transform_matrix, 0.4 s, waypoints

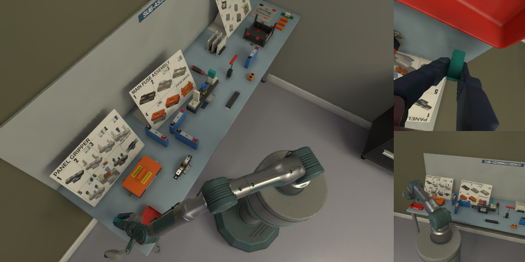R 433 736 54, 67 34 -66, -44 90 2, 19. Base. Camera 96 616 1334, 32 -35 -88, -67 -74 6
matrix: -0.599 -0.444 0.666 0.433 -0.284 0.896 0.342 0.736 -0.749 0.016 -0.663 0.054; gripper: 0.019
base: 0.000 0.000 0.000

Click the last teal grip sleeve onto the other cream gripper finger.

matrix: -0.613 -0.413 0.674 0.483 -0.266 0.911 0.316 0.593 -0.744 0.014 -0.668 0.122; gripper: 0.000
